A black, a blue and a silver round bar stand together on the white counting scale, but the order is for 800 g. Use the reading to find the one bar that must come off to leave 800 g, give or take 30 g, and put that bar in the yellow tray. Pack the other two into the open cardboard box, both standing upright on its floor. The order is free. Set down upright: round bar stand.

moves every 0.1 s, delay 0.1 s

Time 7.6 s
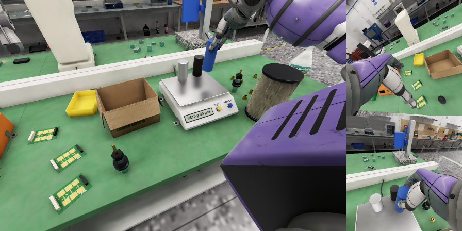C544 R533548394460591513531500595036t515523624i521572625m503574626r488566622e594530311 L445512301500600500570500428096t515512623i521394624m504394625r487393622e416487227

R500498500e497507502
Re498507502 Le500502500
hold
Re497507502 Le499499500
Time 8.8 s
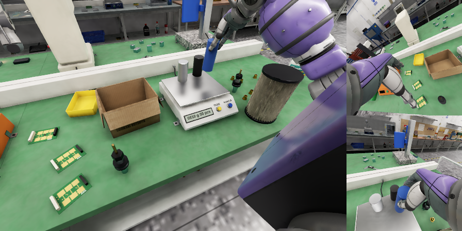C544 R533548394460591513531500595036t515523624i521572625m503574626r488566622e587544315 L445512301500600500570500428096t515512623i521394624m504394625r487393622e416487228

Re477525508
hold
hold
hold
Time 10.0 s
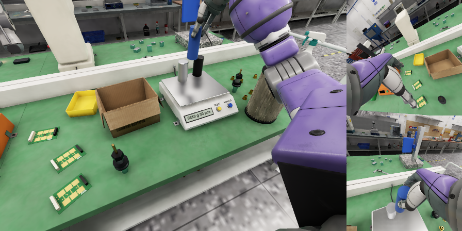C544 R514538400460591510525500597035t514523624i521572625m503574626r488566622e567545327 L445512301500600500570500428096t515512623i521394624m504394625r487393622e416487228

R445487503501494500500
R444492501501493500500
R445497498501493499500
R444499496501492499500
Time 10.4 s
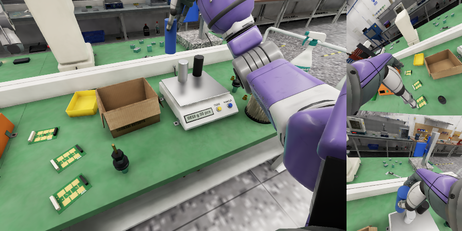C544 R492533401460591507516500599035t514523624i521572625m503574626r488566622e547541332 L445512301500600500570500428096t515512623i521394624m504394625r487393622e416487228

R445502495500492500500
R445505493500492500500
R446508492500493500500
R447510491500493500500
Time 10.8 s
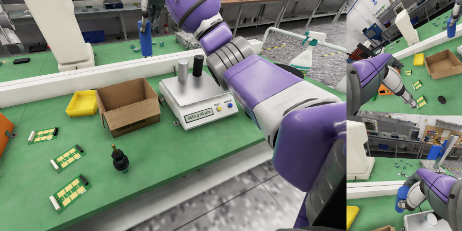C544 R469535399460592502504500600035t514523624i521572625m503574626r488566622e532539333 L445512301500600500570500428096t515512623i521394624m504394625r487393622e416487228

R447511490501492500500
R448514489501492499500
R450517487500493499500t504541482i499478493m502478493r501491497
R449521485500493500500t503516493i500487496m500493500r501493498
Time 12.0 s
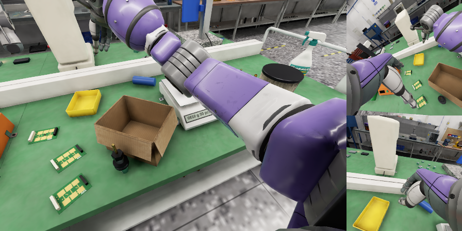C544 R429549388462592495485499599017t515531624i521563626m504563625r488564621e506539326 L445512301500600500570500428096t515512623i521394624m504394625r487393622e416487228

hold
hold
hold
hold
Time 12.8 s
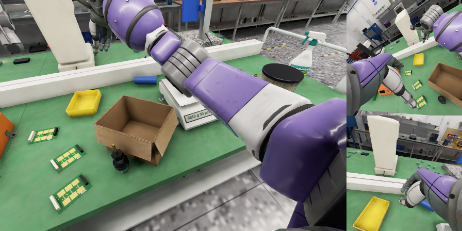C544 R429549388462592495485499599017t515531624i521563626m504563625r488564621e506539326 L445512301500600500570500428096t515512623i521394624m504394625r487393622e416487228

hold
hold
R504502503t500498500i500502500m500502500r500502500 L497500496
R510504507501501500500t500492500i500507500m500507500r500507500 L492500491
R520508514502502500500t500487500i500512500m500512500r500512500 L484500483
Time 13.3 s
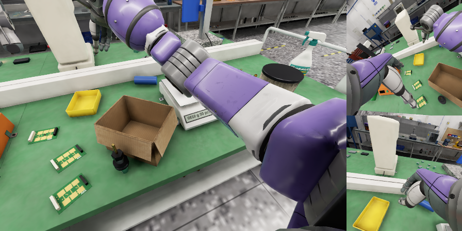C544 R429549389462592495485499599018t515531624i521563626m504563625r488564621e506539326 L445512300500600500570500428096t515512623i521394624m504394625r487393622e415487227

R529510519503503500500t500484500i500516500m500516500r500513500 L478500476
R537514524503504500500t500483500i500517500m500517500r500515500 L471500468
R541517527504506500500m500512500r500513500 L467500463e476509460
R542520528504506500500t500493500 L465500461e478510457
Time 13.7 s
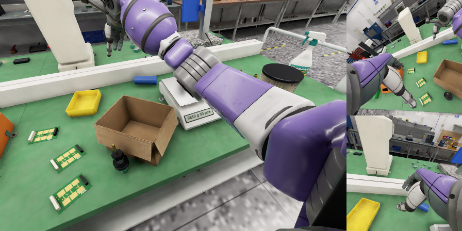C544 R440553396462592500489496599053t515514625i521581626m504581625r488579622e514543329 L436512291500600500570500428096t515512623i521394624m504394625r487393622e408490218

R541523528505506500500 L465500461e480512456
R538526527505506500500i500501500 L469500466e485512462
R536531526504506499500 L473500471e489510466
R532535524503504499500 L481501480
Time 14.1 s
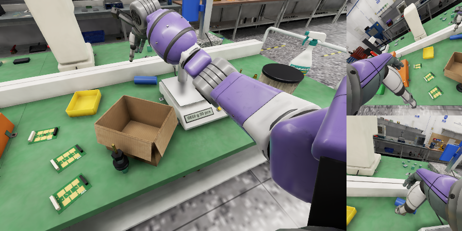C544 R457562408462592509498489599066t515507625i521587626m504587625r488588622e526550330 L423512275500600501570500428096t515512623i521394624m504394625r487393622e400495200

R528540523503504500500 L488500487
R520541518 L495500494
R514539514502502500500
R508530509
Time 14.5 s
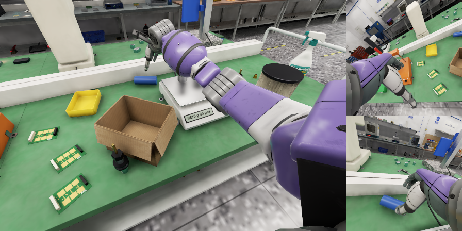C544 R468578418463592515503486599066t515507625i521587626m504587625r488588622e532556329 L417512269500600500570500428096t515512623i521394624m504394625r487393622e398497193

R504519505
R501508502
hold
R499500500
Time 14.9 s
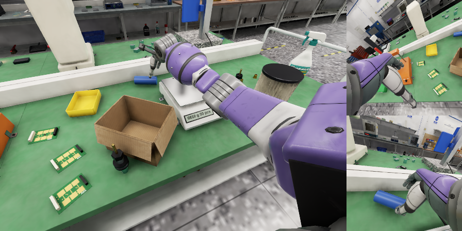C544 R471587420463592516504484599066t515507625i521587626m504587625r488588622e532558328 L417512269500600500570500428096t515512623i521394624m504394625r487393622e398497193

R500500500
R500501500
R499503500
R497507501
R494515502500499500500
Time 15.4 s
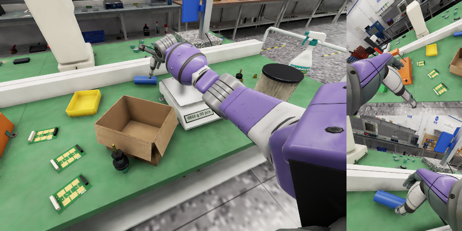C544 R470588420463592516504484599066t515507625i521587626m504587625r488588622e531559328 L417512269500600500570500428096t515512623i521394624m504394625r487393622e398497193

R492521504
R492524504500499500500
R492522503
R494518502500499500500
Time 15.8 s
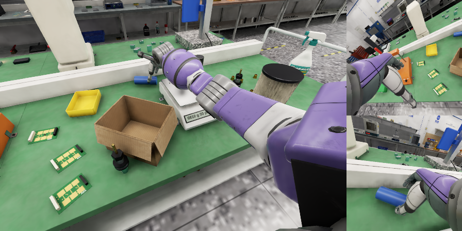C544 R468595422463592515503485599066t515507625i521587626m504587625r488588622e527559327 L417512269500600500570500428096t515512623i521394624m504394625r487393622e398497193

R496512502
R498505501
hold
hold
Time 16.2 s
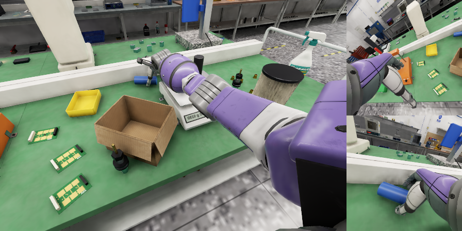C544 R466600422463592515502485599066t515507625i521587626m504587625r488588622e523558327 L417512269500600500570500428096t515512623i521394624m504394625r487393622e398497193

Rt500505500i500495500m500494500r500494500
Rt500511500i500490500m500489500r500489500
Rt500511500i500489500m500488500r500488500
Rt500511500i500488500m500488500r500488500
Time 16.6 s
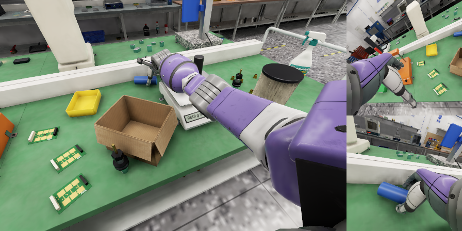C544 R466600422463592515502485599051t515514625i521580626m504579626r488580622e523558327 L417512269500600500570500428096t515512623i521394624m504394625r487393622e398497193

Rt500510500i500487500m500488500r500488500
Rt500510500m500497500r500488500
Rt501515497i500493498m500497498r500498499
Rt502532490i499486495m500494497r500496499
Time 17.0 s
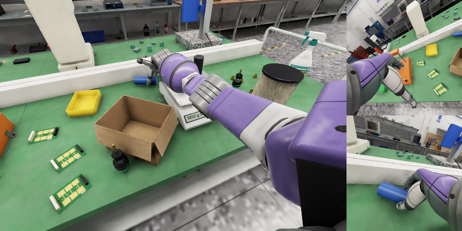C544 R466600422463592515502484599039t516517626i521571626m504571626r487569622e523558327 L417512269500600500570500428096t515512623i521394624m504394625r487393622e398497193

Rt503545482i499478492m500489496
Rt503542483r501494498
R500497500t503543482i499472491m501485495r501493498
R500494500t502542482
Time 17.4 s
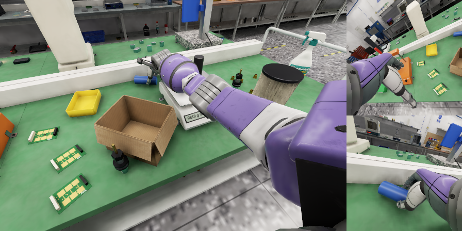C544 R466600422463592515502485599036t517521624i521572626m504572625r487570622e523558327 L417512269500600500570500428096t515512623i521394624m504394625r487393622e398497193

R500486501
R500476501
R499469500
R500468499
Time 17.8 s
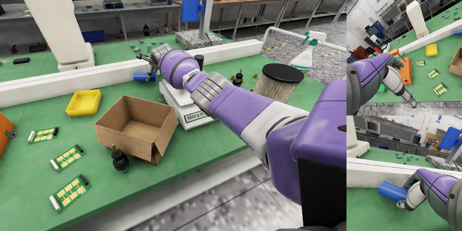C544 R466594422463592515502485599036t517521624i520572626m504571625r487570622e524557327 L417512269500600500570500428096t515512623i521394624m504394625r487393622e398497193

R500471500e507490504
R501480500
R500489500
Rt501543482
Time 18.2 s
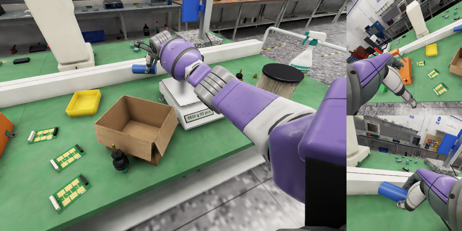C544 R466584422463592515502485599036t517520624i520572626m504571625r487569622e526554329 L417512269500600500570500428096t515512623i521394624m504394625r487393622e398497193

hold
hold
R498497497502498499500
R496495494503497497500
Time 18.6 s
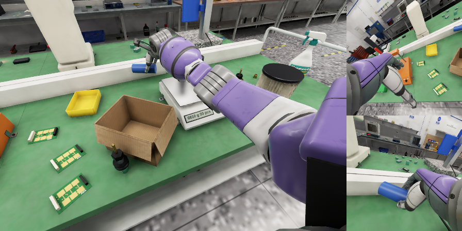C544 R466584422463592515502484599036t516520624i520572626m504571625r487570622e526553329 L417512269500600500570500428096t515512623i521394624m504394625r487393622e398497193

R491491490504495493500
R487489486505494489500
R484488484507492487500t500543482
R483488482508491487500
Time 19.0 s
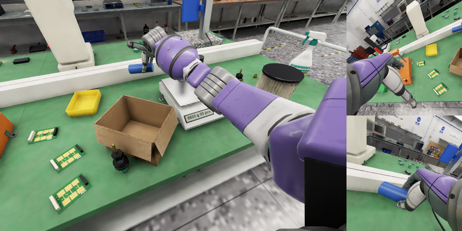C544 R462581418473594519492478597036t516520624i520572626m504571625r487570622e526554329 L417512269500600500570500428096t515512623i521394624m504394625r487393622e398497193

R482488482508491487500
R481488481508491486500
R481489482508491485500
R481490482508491486500
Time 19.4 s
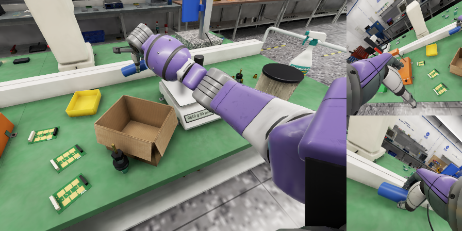C544 R455576411489595528475470592036t515520624i520571626m504571625r487570622e525555328 L417512269500600500570500428096t515512623i521394624m504394625r487393622e398497193

R481491482507491486500
R480492481507491486500
R480492482507491486500
R480493481508491486500
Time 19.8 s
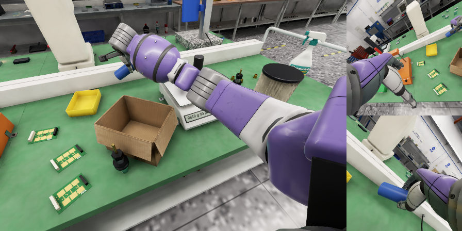C544 R448573404504593538457468584036t515520624i520571626m504571625r487570622e521554328 L417512269500600500570500428096t515512623i521394624m504394625r487393622e398497193

R480494481508491486500e489495498
R479496481508491486500e488495498
R478496481508491486500e486495497
R478497481507492486500
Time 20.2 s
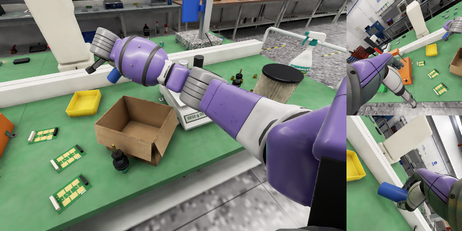C544 R439571396518584551438469572036t515520624i520571626m504571625r487570622e514552326 L417513269500600500570500428096t515512623i521394624m504394625r487393622e398497193

R477497481507491486500
R478499481508491486500
R477501481508491486500
R476501481508491486500
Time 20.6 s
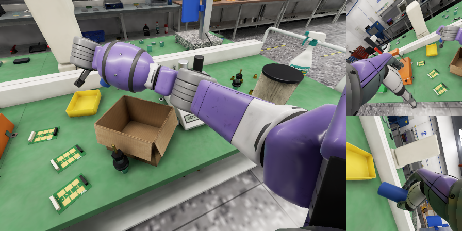C544 R431571389526574561426475562036t515520624i520571626m504571625r487570622e509551325 L417513269500600500570500428096t515512623i521394624m504394625r487393622e398497193

R475502481507491486500
R475503481508491486500
R474505480508491486500
R474506480508492487500
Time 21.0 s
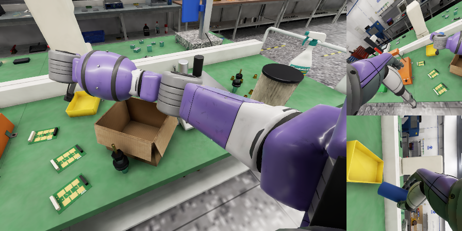C544 R421572382532561573415485550036t515520624i520571626m504571625r487570622e501551321 L417513269500600500570500428096t515512623i521394624m504394625r487393622e398497193

R472506480507492487500
R471507479507491486500e475495484
R473507480507492487500e476495483
R475507482506493489500e478497481
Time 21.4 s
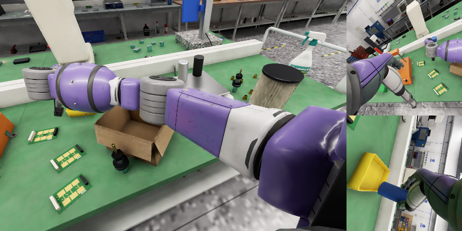C544 R410574374533546582408498538036t515520624i520571626m504571625r487570622e491550314 L417512269500600500570500428096t515512623i521394624m504394625r487393622e398497193

R481505487504495493500e482498484
R488503491503497496500e489498490
R495501496502498498500
hold
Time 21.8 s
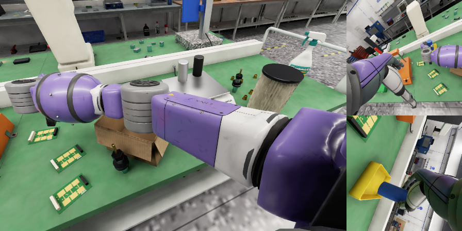C544 R403576369532538587405505532036t515520624i520571626m504571625r487570622e484549308 L417513269500600500570500428096t515512623i521394624m504394625r487393622e398497193

hold
hold
Rt501543482i501474491m500487496
Re499494502
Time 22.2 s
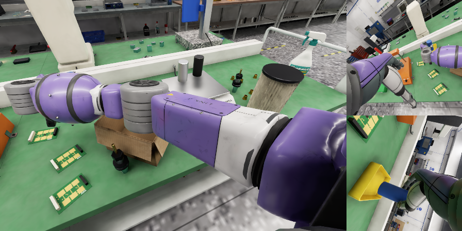C544 R403576369531538587405505532036t515520624i520571626m504571625r487570622e484549308 L417512269500600500570500428096t515512623i521394624m504394625r487393622e398497193

R500499499e498487504
Ri498475492e498481505
Re497481504
R500499500e497481502
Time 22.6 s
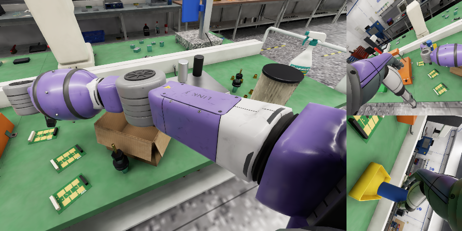C544 R403576369531537587405505532036t515520624i522571626m504571625r488571622e484544309 L417512269500600500570500428096t515512623i521394624m504394625r487393622e398497193

Re495481500
Re495482499
Re495482498
Re494483497
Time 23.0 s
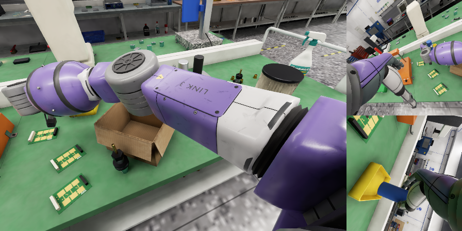C544 R403576369531537587405505532036t515520624i522571626m504571625r488571622e482535309 L417512269500600500570500428096t515512623i521394624m504394625r487393622e398497193

Re494482495
Re492482493
Re492485493
hold
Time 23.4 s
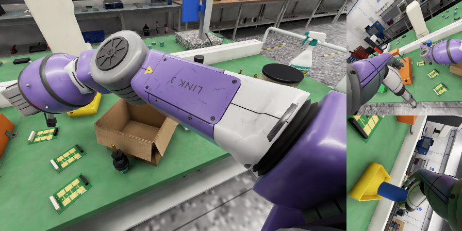C544 R403576369531537587405505532036t515520624i522571626m504571625r488571622e480530307 L417512269500600500570500428096t515512623i521394624m504394625r487393622e398497193

hold
R501500500
R501504500
R500509500
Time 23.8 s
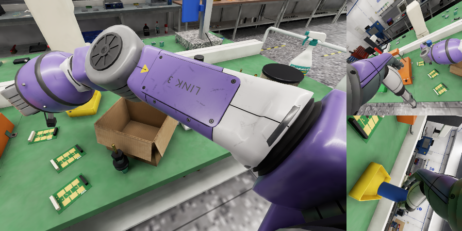C544 R403576369531538587405505532036t515520624i522571626m504571625r488571622e479528306 L417512269500600500570500428096t515512623i521394624m504394625r487393622e398497193

R499519499500501499500e497520495
R500525499e497528495
R500524499e499525495
R500517500e499517496
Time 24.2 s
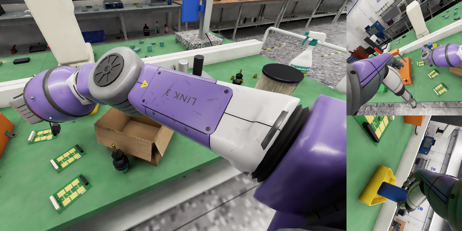C544 R403584369532538587406506533036t515520624i522571626m504571625r488571622e478535305 L417513269500600500570500428096t515512623i521394624m504394625r487393622e398497193

R500510500e499511497
R500506500e500508498
hold
Rt503543483
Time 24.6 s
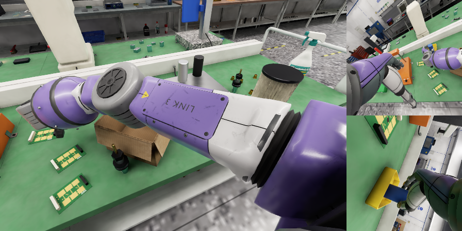C544 R403588370532537587406505533036t514520624i522571626m504571625r487571622e478540304 L417513269500600500570500428096t515512623i521394624m504394625r487393622e398497193

hold
hold
R500500500
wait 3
Rt501528492i499484496m501492498r500496499
Rt500505500i500497500m500499500r500499500
Rt500499500i500501500m500501500r500501500
Rt500499500i500502500m500502500r500502500
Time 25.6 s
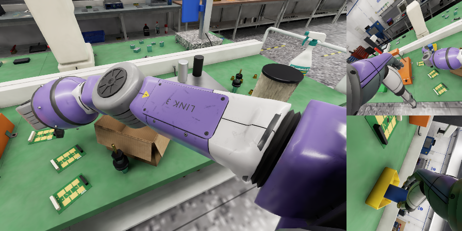C544 R403588369532537587406505532038t515519625i521571626m504571626r487571622e478541304 L417513269500600500570500428096t515512623i521394624m504394625r487393622e398497193

Rt500500499i500502500m500502500r500503500
Rt499499500i500502500m500503500r500503500
Rt500494500i500507500m500507500r500507500
Rt500491500i500511500m500511500r500511500
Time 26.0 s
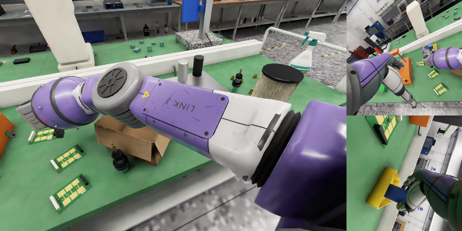C544 R403588369532537587406505532043t515516624i522574626m504574626r487574622e478541304 L417513269500600500570500428096t515512623i521394624m504394625r487393622e398497193

Rt500492500i500510500m500510500r500511500
Rt500496500
hold
hold
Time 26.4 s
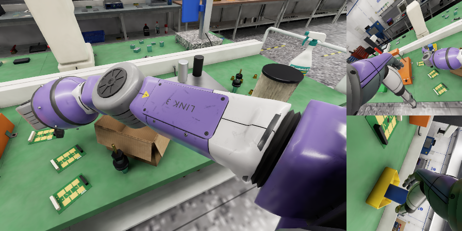C544 R403588369532537587406505532063t515508625i522585626m504586626r487586622e478541304 L417513269500600500570500428096t515512623i521394624m504394625r487393622e398497193

R500498500
R500494500
R500485500
R500473500e506486510
R503464499499502501500
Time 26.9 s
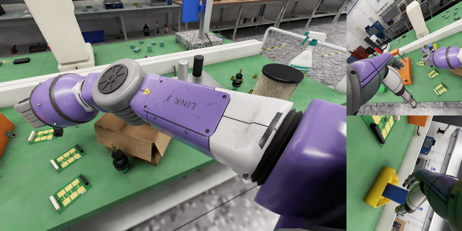C544 R403586369532537587406506532063t515508625i522586626m504586626r487586622e479539305 L417513269500600500570500428096t515512623i521394624m504394625r487393622e398497193

R511463497498504504500
R519470494497507507500
R527478493496510510500
R530485492495512512500
